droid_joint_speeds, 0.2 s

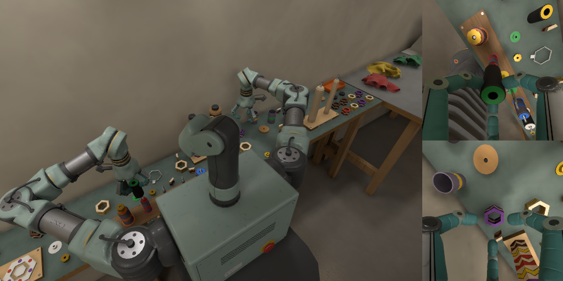R joints 86 54 -91 65 -123 103 38, 561 -471 115, 0 0 -100, -50 87 0, 53, tips 0 -35 136, 30 17 135, -30 17 135. L joints 88 42 -78 126 -127 123 42, 392 171 199, 0 -1 -100, 100 0 0, 32, tips 0 25 132, 21 -12 132, -21 -11 131. Torso joints 367. Base. Camera -230 157 924, 64 -33 -69, -52 -85 -7

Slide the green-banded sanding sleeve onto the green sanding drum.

[-0.02, 0.00, 0.01, -0.06, 0.03, -0.02, -0.06, 0.62, 0.000, 0.000, 0.000, 0.000, 0.000, 0.000, 0.000, 0.000, 0.000, 0.01, -0.06, -0.01, -0.01, -0.01, 0.02, 0.04, 0.88, 0.000, 0.000, 0.000, 0.000, 0.000, 0.000, 0.000, 0.000, 0.000, 0.000, 0.000, -0.144, 0.00]
